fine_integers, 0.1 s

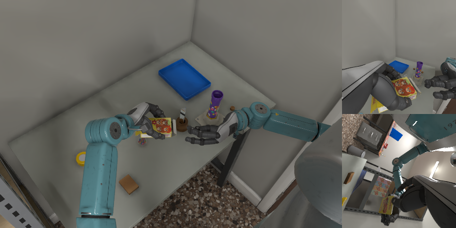R 458 -71 190, 78 61 -11, -53 75 39, 12, tips 22 47 122, 21 91 126, 4 56 125. L 520 -1 205, -40 -53 -75, -78 63 -3, 51, tips 16 -13 124, 21 -79 125, 4 -79 125. Base. Camera 144 357 940, 42 -44 -79, -67 -74 6
45781,-7082,19032,-2268,17361,7982,1168,2242,4657,12165,2130,9082,12563,399,5567,12534,52046,-85,20481,10451,-22278,4404,5127,1561,-1256,12408,2095,-7880,12527,378,-7886,12527,0,0,0

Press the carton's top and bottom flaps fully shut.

45809,-7868,18661,-2166,17039,7101,1196,2237,4651,12163,2112,9166,12527,366,5579,12484,52673,-704,20077,12252,-21613,5138,3650,1746,-4279,11726,2020,-5967,12182,413,-6694,12232,13,3,-1
